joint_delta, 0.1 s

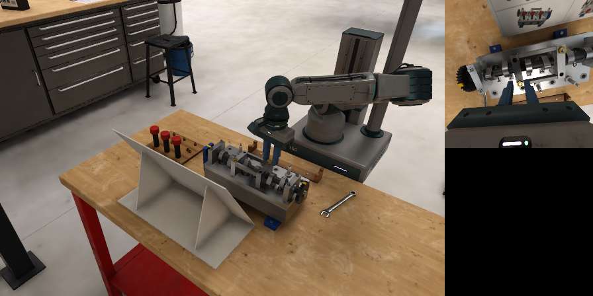R joints -62 60 -99 114 59 85 132, 482 9 175, 0 -1 -100, -9 -100 1, 23. Torso joints 503. Base. Camera 1190 402 783, -63 -52 -58, -64 77 0

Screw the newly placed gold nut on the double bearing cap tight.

R501499500500499499500500 B500500500
